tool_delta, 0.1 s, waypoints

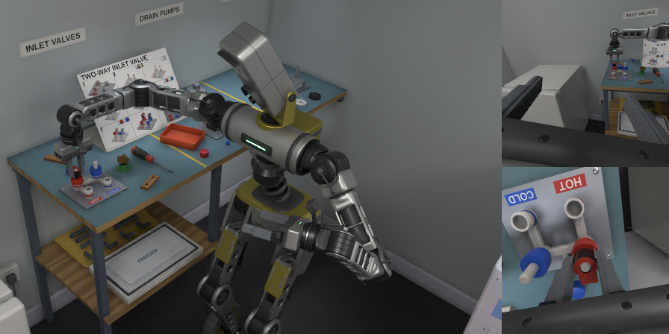R -489 1077 1471, -1 100 0, -65 0 -76, 29. L 86 851 1008, -92 7 40, 39 34 86, 110. Base. Camera 1154, 5 57 82, 100 -8 0

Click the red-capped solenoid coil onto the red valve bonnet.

R499499518501501500485 L500499501500500500500 B500500500
